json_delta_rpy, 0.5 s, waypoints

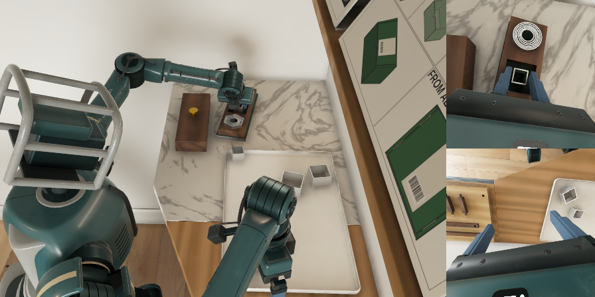R 370 -300 247, 0 0 -100, 0 100 0, 110. L 574 502 51, 28 54 -79, 89 -46 0, 35. Base. Camera 162 -763 986, 21 73 -65, 96 -27 0

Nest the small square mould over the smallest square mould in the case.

{"right": {"position": {"x": 0.3, "y": 0.6, "z": -0.2}}, "left": {"position": {"x": -3.4, "y": -10.3, "z": 25.0}, "grip": 0.41}, "base": {"forward": 0.6, "left": -0.3, "turn_left": 0.0}}
